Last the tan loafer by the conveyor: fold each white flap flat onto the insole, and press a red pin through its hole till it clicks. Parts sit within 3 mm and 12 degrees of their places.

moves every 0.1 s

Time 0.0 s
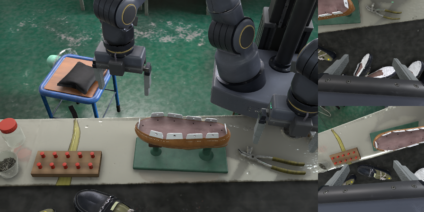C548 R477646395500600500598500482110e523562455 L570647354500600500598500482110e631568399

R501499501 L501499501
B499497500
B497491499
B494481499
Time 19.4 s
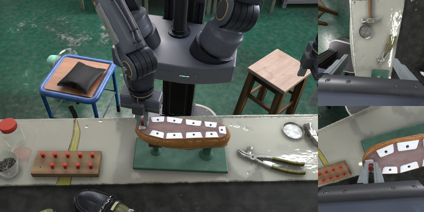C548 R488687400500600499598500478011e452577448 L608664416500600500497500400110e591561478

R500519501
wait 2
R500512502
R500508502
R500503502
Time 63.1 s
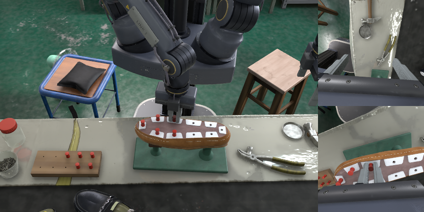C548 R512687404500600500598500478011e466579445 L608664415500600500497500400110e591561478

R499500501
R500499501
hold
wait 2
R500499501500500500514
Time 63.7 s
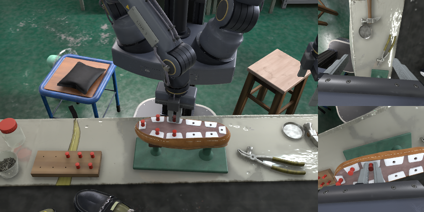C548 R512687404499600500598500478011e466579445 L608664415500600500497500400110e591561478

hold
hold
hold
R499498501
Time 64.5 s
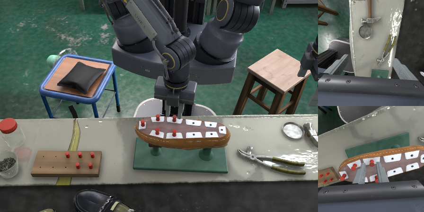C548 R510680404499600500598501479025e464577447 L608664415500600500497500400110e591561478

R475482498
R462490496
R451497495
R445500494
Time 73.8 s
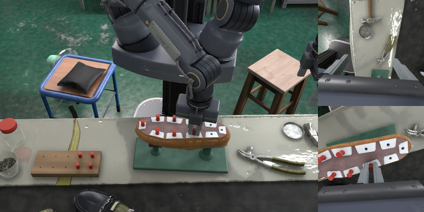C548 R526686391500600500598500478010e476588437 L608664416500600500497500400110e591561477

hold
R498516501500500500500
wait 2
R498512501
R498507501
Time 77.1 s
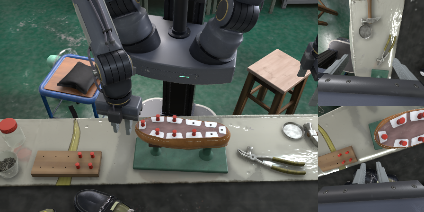C548 R471678386500600500598500478025e444580447 L608664415500600500497500400110e591561478

R442511496
R445517496
R449526496
R454533497
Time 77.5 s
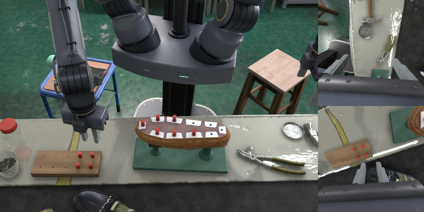C548 R450686383500600500598500478025e435584447 L608664415500600500497500400110e591561478

R460540498
R465543498
R476543499
R484541499e490526487
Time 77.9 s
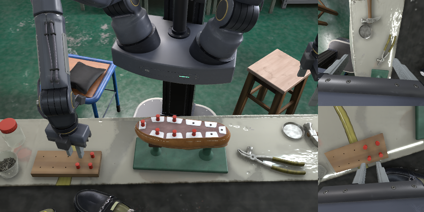C548 R437704382500600501598500478025e428594442 L608664415500600500497500400110e591561478

R493531500e493521490
R497521501
R500510500
hold
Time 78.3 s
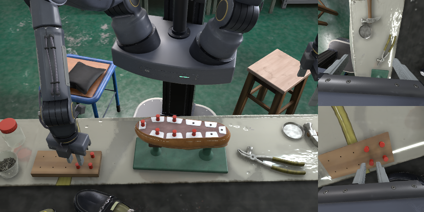C548 R436712382500600500598500478025e427600439 L608664415500600500497500400110e591561478

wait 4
R501499501
hold
hold
hold
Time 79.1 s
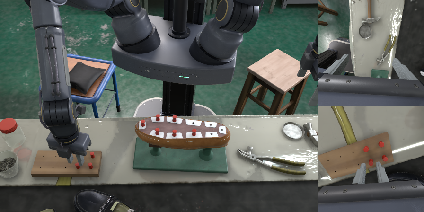C548 R436712382500600500598500478025e427600439 L608664415500600500497500400110e591561478

R500502501
R500506501
R500512501
R500515500
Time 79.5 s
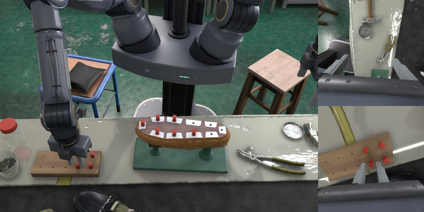C548 R436715382500600500598500478025e427602438 L608664415500600500497500400110e591561478

R500513500
R499509501
R499504501
hold
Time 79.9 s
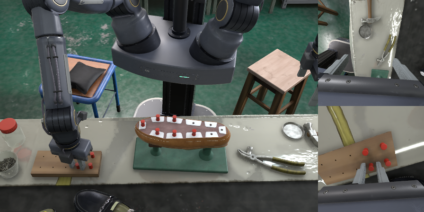C548 R436719382500600500598500478025e427604436 L608664415500600500497500400110e591561478

hold
R500499501500500500475
hold
hold
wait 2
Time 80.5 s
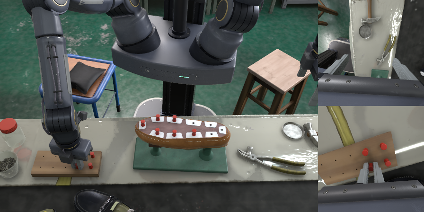C548 R436718382500600500598500478011e427604436 L608664415500600500497500400110e591561478

hold
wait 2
R500492501
R500483501
R502469501
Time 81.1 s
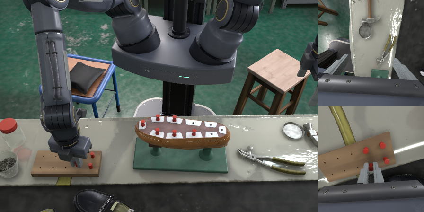C548 R436714382500600500598500478011e427602438 L608664415500600500497500400110e591561478

R504458501
R511450502
R519448504
R528452508
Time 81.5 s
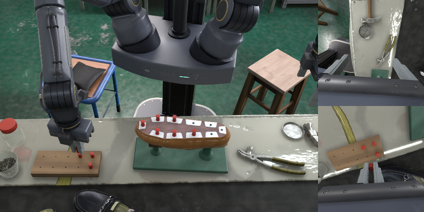C548 R442694383500600500598500478011e429591444 L608664415500600500497500400110e591561478

R535455509
R542460510
R547465510
R553473511e519485506
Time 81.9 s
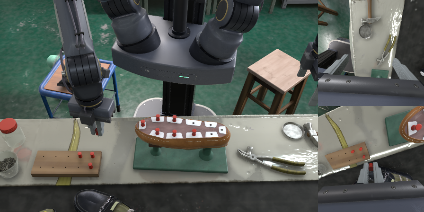C548 R459679387500600500598500478011e437581450 L608664415500600500497500400110e591561478

R555482512e519490502
R557489513
R558492513
R560495513
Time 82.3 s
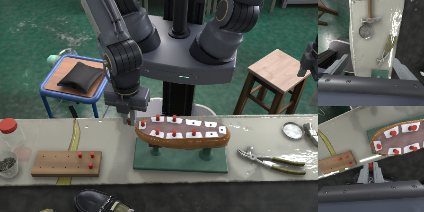C548 R482674392500600500598500478011e446577451 L608664415500600500497500400110e591561478

R559497513
R558499513
R558499513
R557499513
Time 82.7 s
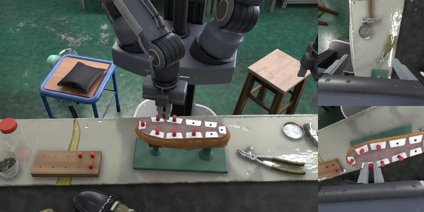C548 R507674398500600500598501478011e459577448 L608664415500600500497500400110e591561478

R556500513
R548505511
R536510509
R521514505
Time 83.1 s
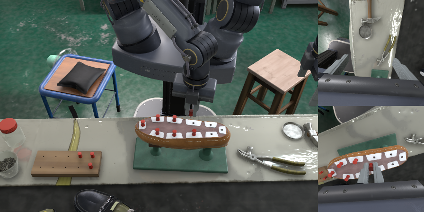C548 R525677402500600500598501478011e472579446 L608664415500600500497500400110e591561478

R510515503e507508492
R502510501
hold
hold
hold
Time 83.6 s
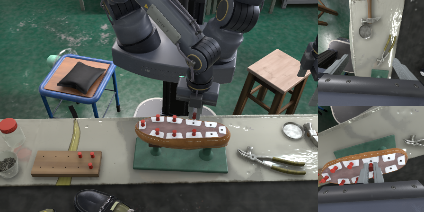C548 R526681402500600500598500478011e474581444 L608664415500600500497500400110e591561478

R499502501
R499506501
R499510501
R499511501
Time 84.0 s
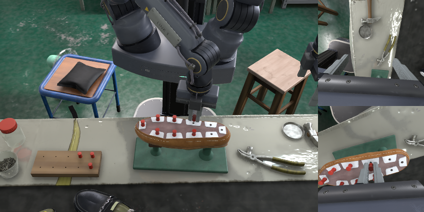C548 R526684402500600500598500478011e474582443 L608664415500600500497500400110e591561478

R499513501
R499516501
R499519501
R499519501
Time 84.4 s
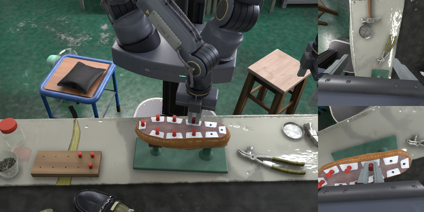C548 R526686402500600500598500478011e475583442 L608664416500600500497500400110e591561478

R499519501
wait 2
R499511501
R499507501
R499502501
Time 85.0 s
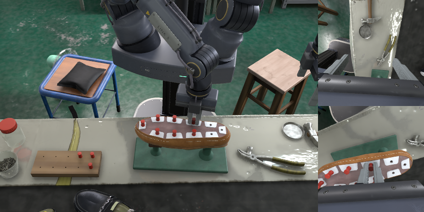C548 R526687402500600500598500478011e475583442 L608664415500600500497500400110e591561478

R499499501
R499498501
hold
hold
R499498501500500500514
